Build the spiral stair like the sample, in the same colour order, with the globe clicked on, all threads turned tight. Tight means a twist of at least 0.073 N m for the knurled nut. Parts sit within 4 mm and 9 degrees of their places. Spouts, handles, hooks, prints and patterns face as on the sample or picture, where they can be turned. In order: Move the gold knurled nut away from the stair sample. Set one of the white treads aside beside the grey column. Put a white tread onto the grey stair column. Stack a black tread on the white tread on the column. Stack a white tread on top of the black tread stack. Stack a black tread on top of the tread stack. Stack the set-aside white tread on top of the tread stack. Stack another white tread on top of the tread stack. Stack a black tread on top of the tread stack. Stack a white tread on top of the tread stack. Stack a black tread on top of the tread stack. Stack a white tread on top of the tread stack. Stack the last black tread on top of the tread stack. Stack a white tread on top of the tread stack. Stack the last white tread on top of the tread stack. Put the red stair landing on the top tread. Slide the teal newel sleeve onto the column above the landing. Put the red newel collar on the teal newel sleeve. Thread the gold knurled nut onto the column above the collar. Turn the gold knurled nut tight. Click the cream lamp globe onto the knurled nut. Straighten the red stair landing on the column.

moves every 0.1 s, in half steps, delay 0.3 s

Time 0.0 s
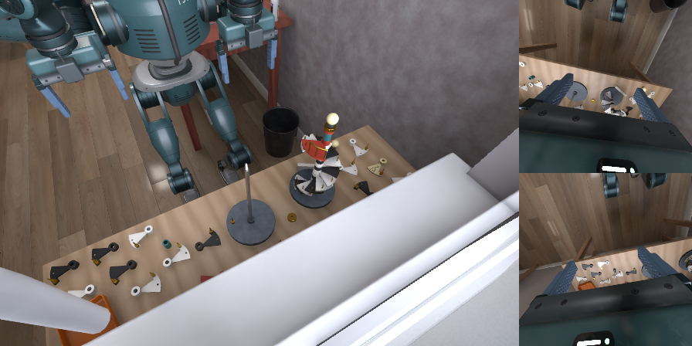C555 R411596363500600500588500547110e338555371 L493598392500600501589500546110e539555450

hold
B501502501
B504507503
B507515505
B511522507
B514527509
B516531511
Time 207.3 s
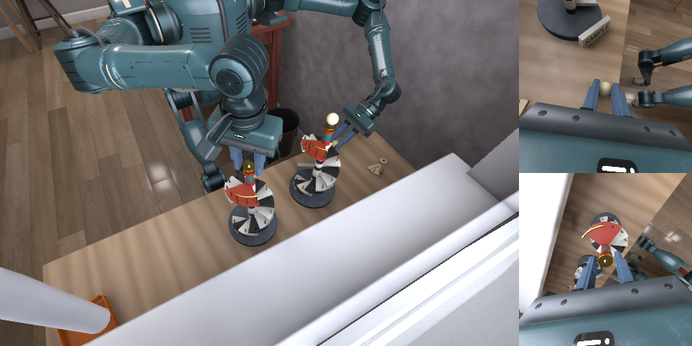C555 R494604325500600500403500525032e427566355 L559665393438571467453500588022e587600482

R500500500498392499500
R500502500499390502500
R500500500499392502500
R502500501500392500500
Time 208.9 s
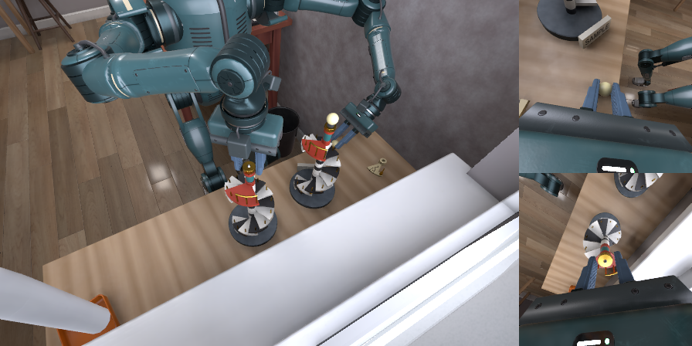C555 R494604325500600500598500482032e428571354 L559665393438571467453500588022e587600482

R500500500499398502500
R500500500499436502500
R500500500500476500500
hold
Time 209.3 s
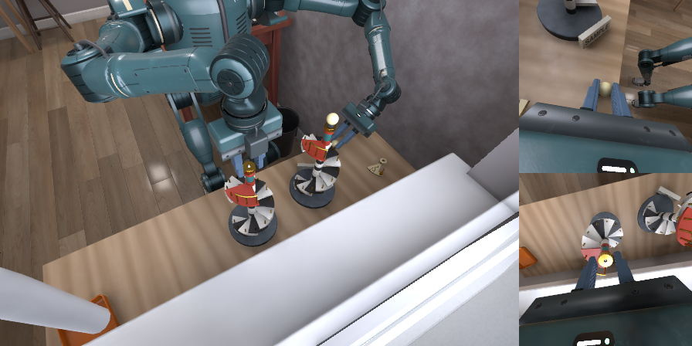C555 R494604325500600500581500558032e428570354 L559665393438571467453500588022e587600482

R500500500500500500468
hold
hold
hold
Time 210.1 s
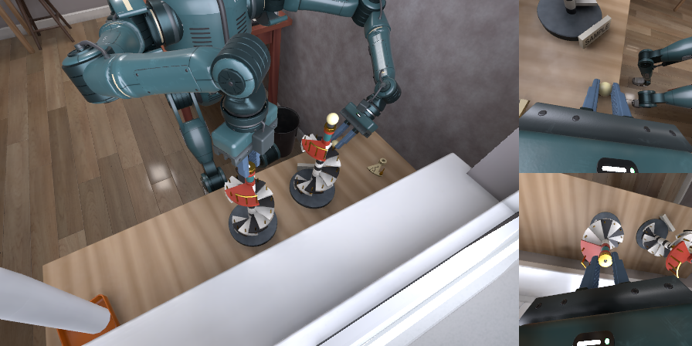C555 R494604325500600500561500579022e428571354 L559665393438571467453500588022e587600482

R500502500501608498500
R500502500501608498500
R500502500501608498500
R500502500501610498500
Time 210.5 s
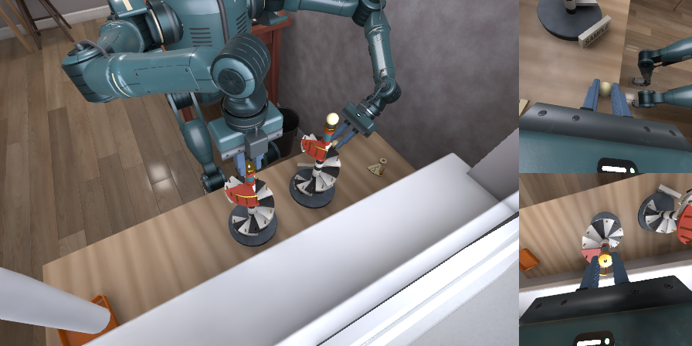C555 R494604325500600500592500538022e428570354 L559665393438571467453500588022e587600482

R500502500501610498500
R500502500501608498500
R500504500501608498500
R500504500501610498500
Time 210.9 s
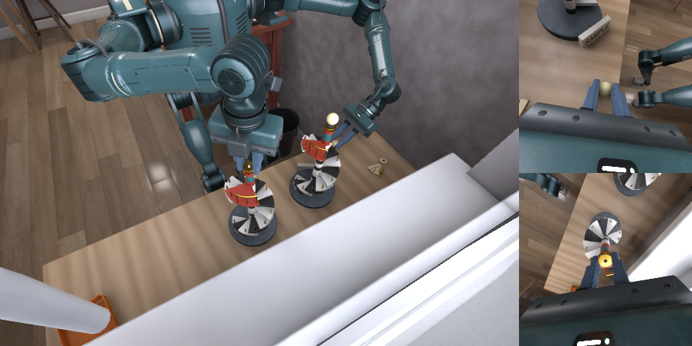C555 R494604325500600500592500460022e428570354 L559665393438571467453500588022e587600482

R500504500500610500500
R500504500500610500500e499490502
R501504498501610498500
R501504498501608498500
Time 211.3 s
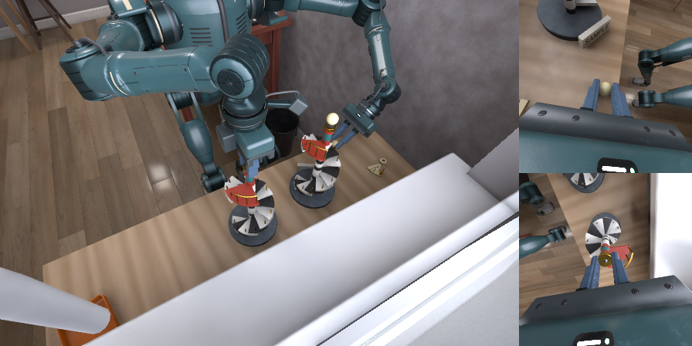C555 R494604325500600500536500407022e428569354 L559665393438571467453500588022e587600482

R501504498501610498500
R501504498501608498500
R501504498501608498500
R501504498501610498500
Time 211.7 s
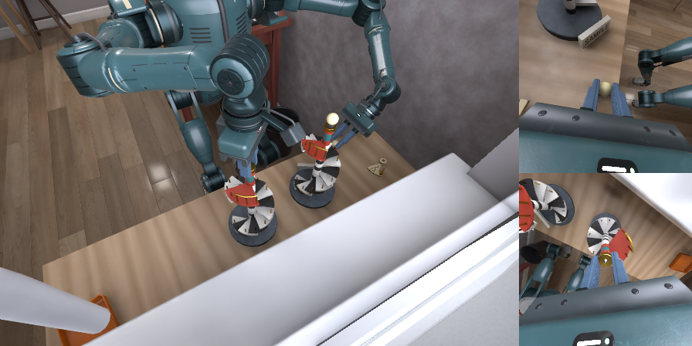C555 R494604325500600500448500414022e427568355 L559665393438571467453500588022e587600482

R501504498501610498500
R501504498501610498500
R501504498501610498500
R501504498501608498500
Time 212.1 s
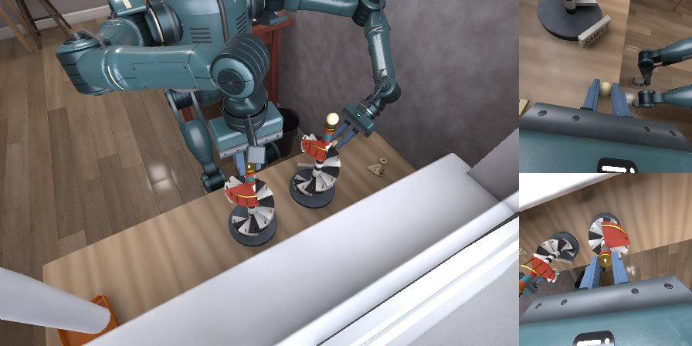C555 R494604325500600500405500468022e427567355 L559665393438571467453500588022e587600482

R501504498501608498500
R501504498501610498500
R499504497501610498500e495488502
R499504497501610498500
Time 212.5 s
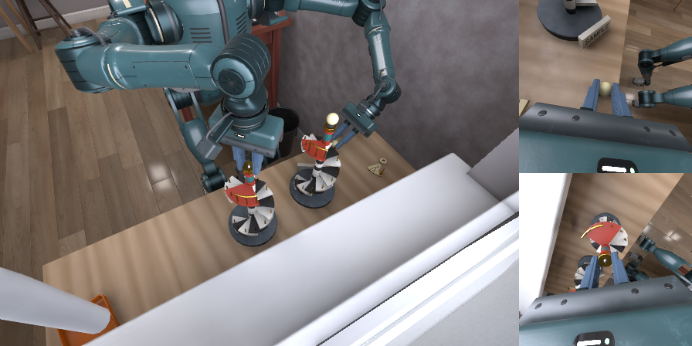C555 R494604325500600500411500545022e428566355 L559665393438571467453500588022e587600482

R499504497500602500500
R499504497500564500500
R498504499500524500500
hold
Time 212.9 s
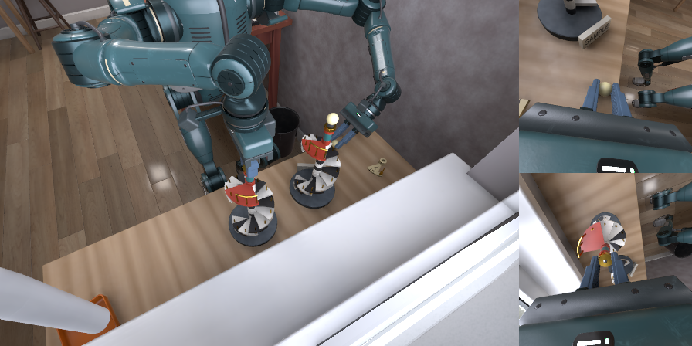C555 R494604325500600500471500596022e427564356 L559665393438571467453500588022e587600482

R498504499500500500500
hold
R498504499500500500510
hold
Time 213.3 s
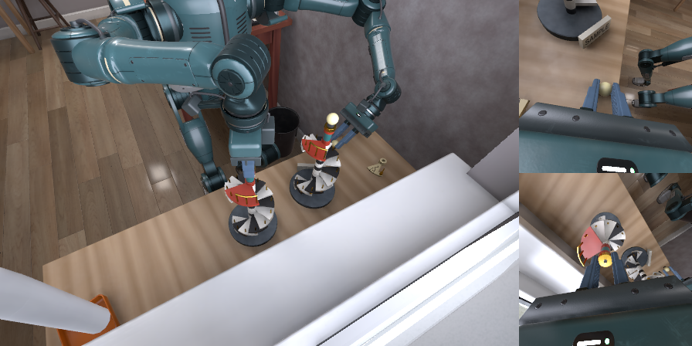C555 R494604325500600500500500600022e427563356 L559665393438571467453500588022e587600482

hold
hold
R503500499500492500500
R501498498500454500500
